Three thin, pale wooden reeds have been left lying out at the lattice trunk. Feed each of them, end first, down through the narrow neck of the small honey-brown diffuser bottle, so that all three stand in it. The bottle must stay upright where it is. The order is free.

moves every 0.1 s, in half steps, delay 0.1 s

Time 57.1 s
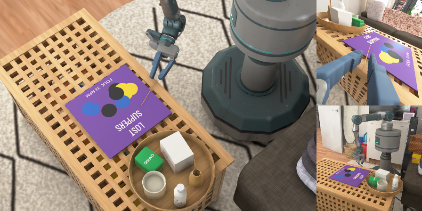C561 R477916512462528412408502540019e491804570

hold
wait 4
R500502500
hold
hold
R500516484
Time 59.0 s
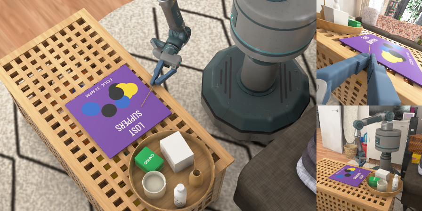C561 R477921507456520412411500545001e493816565

hold
hold
R494476501510496499500
R490440503516490498500
R492410497522484499500
R495402489526480499500
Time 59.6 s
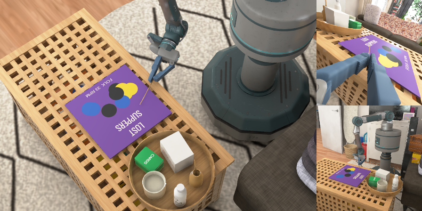C561 R475913508460527413409497541001e491806565

R501402474529476498500
R507406461529476498500
R515414447531476498500
R522424436531478498500
R526436427531478498500
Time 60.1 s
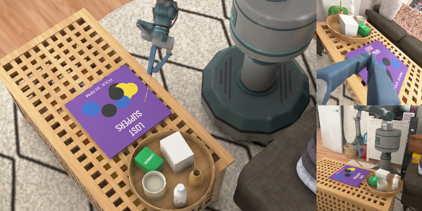C561 R476888498478551417402490520001e494764554

R529444421531478498500
R531450417533480498500
R534452414533482498500
R536456412530482500500
R535458414530482500500
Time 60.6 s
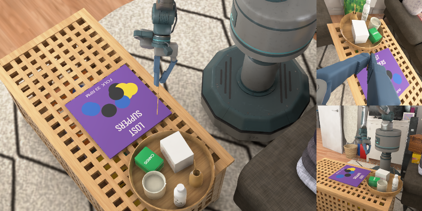C561 R484873475493574434401489498001e511737530

R537460414530482500500
R535460414528484502500
R535466420526486501500
R534470426524488501500
R534472428524488503500
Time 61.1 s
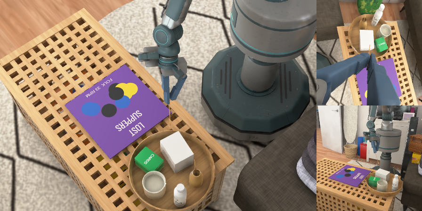C561 R494863452501590456402491480001e530725513

R536474426524488503500
R541474421524486501500
R543472417526486503500
R543474417528486506500
R545478415528486506500
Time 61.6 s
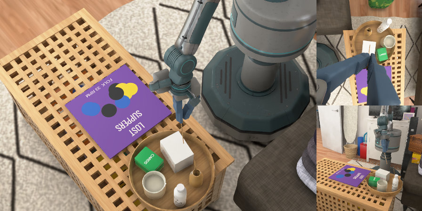C561 R504855430502598478406494466001e543725499

R546490413528486506500
R545508415526486505500
R535540434524486505500
R522564456518488504500
R511568479510494503500
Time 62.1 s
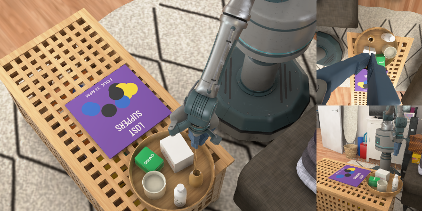C561 R514858409498600504412500453001e551742481

R505556495502498502500
R502532500
R502510502
hold
hold
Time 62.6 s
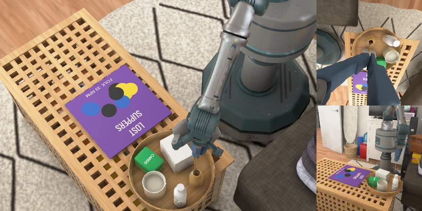C561 R515868407497600506413500451001e552752475

hold
hold
R502500502
R501500504
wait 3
R504516499
R504532497
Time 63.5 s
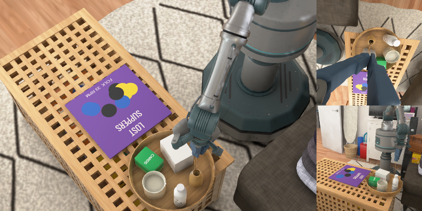C561 R515868407497600506413500451001e551752475

R505546495
R505548495
R507556495
R507560493
R505558493
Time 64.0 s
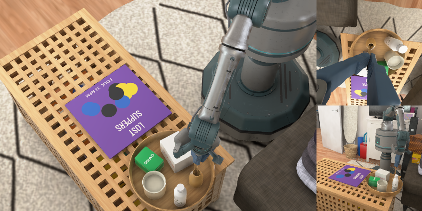C561 R516881405497600506413500451001e551761472

R505552495
R504542497
R504532497
R502520498
R502514500500500500510
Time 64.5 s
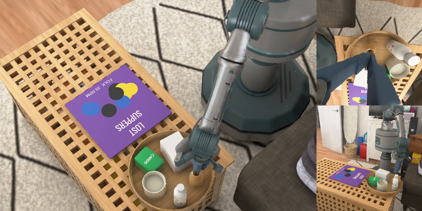C561 R517893404497600506413500451001e551771469

R502506500498500500508
R502502500
hold
hold
hold
R502468502
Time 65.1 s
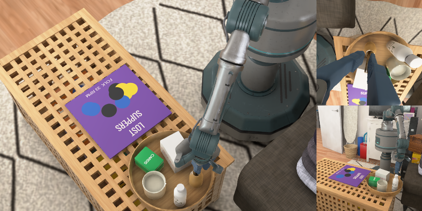C561 R517894403497600505413500451014e550773469

R502436502500500500505
R502416502
R503416506502500500527
R512418520
R520426535500500500519
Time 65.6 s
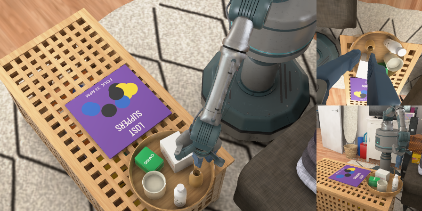C561 R517878404497600505413500451035e552760472

R528442550
R531462558
R529476552
R523484539
R513492522
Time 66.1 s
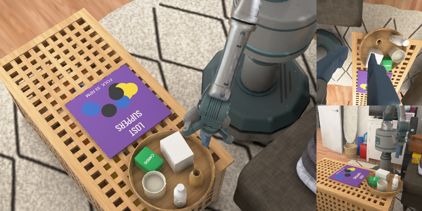C561 R524864416497600505413499451054e556739480

R505500509
R502502502
hold
hold
hold
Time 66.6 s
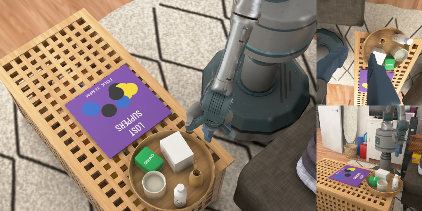C561 R525863419497600505413500451054e557737481

hold
hold
hold
R502500502
hold
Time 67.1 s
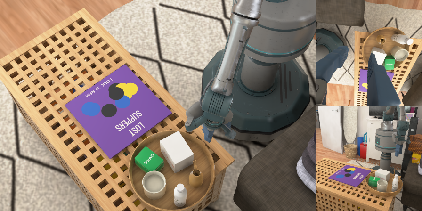C561 R525863419497600505413500451054e557737481

hold
hold
hold
hold
hold
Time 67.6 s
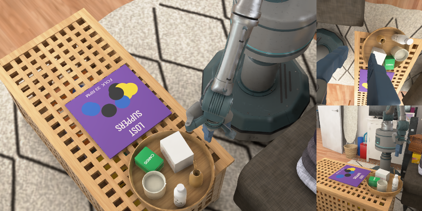C561 R525863419497600505413500451054e557737481

done
